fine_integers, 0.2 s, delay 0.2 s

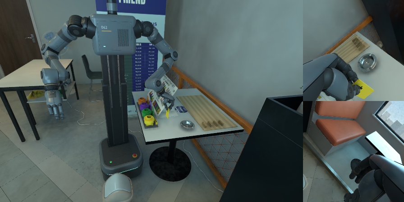R 374 -369 990, -1 -2 -100, 100 9 -1, 34, tips 17 22 123, 26 72 125, 6 72 124, -13 40 67. L 362 314 902, 1 2 -100, -14 -99 -3, 0, tips 17 -37 123, 24 -54 124, 6 -53 124, -13 -42 57. Base. Camera 1210 -183 1484, -81 34 -48, 37 93 5
37442,-36920,98974,21141,23154,-267,3381,1692,2172,12331,2581,7213,12492,560,7191,12432,-1311,4030,6672,36169,31442,90216,-31088,2265,-139,0,1665,-3749,12301,2414,-5424,12409,560,-5328,12413,-1346,-4193,5719,0,0,0

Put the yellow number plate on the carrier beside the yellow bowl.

37443,-36935,98973,21142,23154,-267,3454,1706,2147,12350,2586,7263,12479,560,7196,12428,-1328,4028,6682,32865,25795,87815,-31096,2301,-109,0,1742,-4544,12009,2414,-4927,12233,560,-5010,12195,-1323,-4114,5755,4,2,1
